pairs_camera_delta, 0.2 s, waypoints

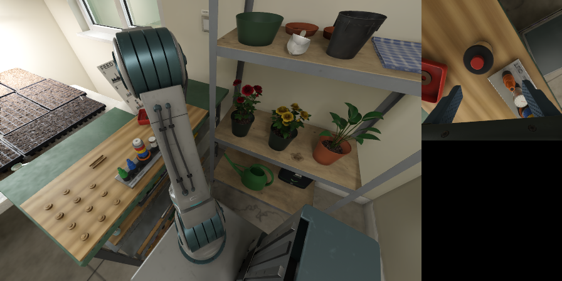R -234 -134 710, 1 67 74, 55 62 -56, 85. Base. Camera 1458, 0 -67 -75

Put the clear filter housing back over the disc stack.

position x=+8 y=-14 z=+15 rotation rx=+0.0 ry=-17.3 rz=-19.4
